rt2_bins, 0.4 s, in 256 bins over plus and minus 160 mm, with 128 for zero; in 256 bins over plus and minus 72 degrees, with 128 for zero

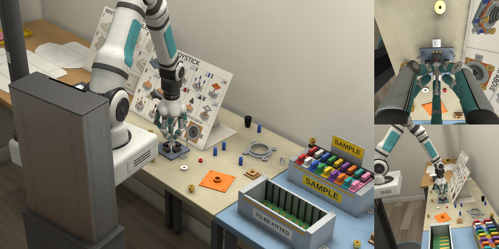R 481 91 877, -1 1 -100, 41 -91 -1, 26, tips 0 -22 147, 20 -6 146, 12 17 147, -12 17 146, -20 -6 147. Base. Camera -980 -1042 2034, 69 50 -52, 59 -81 0

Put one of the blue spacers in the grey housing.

0 130 123 169 128 128 128 204 128 128 128 128 128 128 128 128 128 128 128 128 128 128 128 128 128 128
